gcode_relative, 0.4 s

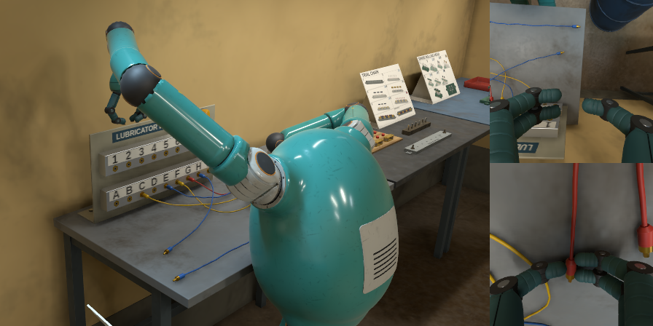R 346 -222 0, -1 25 -97, -100 1 1, 8, tips 0 -14 129, 12 12 128, -12 11 130. L 439 268 385, -13 1 -99, 1 100 1, 24, tips 0 22 129, 12 -20 130, -12 -20 130. Base. Camera -756 1201 861, 60 -72 -36, -75 -65 5

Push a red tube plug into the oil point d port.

T1 G91 G1 X0.0 Y0.0 Z0.0 A0.0 B0.0 C0.0 S0.0
T1 M100 (thumb) 0.0 11.7 -8.5
T1 M100 (index) 0.0 -10.9 -6.5
T1 M100 (middle) 0.0 -11.1 -6.6
T2 G91 G1 X0.0 Y0.0 Z0.0 A0.0 B0.0 C0.0 S23.8
